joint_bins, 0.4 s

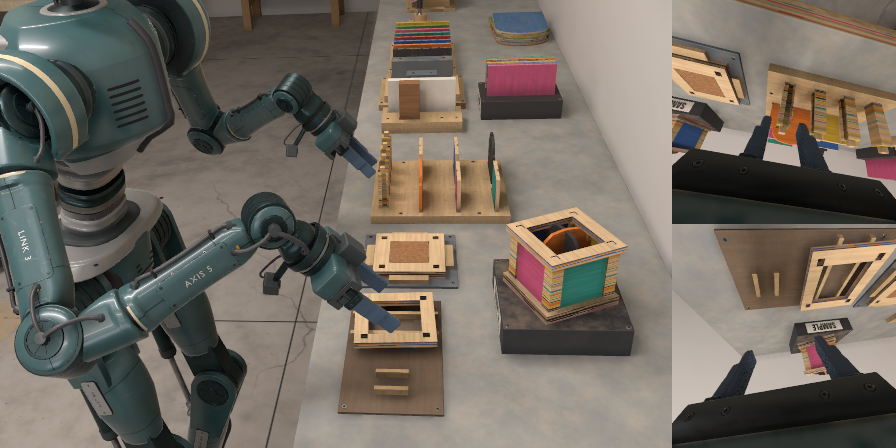R joints 30 38 -29 109 40 -71 14, 554 -197 131, 63 27 -73, -39 92 0, 82. L joints -7 27 -5 136 7 -86 31, 413 285 93, 66 12 -74, -17 98 1, 36. Torso joints 485. Base. Camera 759 -1009 758, -27 82 -51, 96 27 -6

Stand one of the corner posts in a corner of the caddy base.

128 129 128 128 130 129 126 190 132 126 126 109 127 145 126 82 128 128 128 128
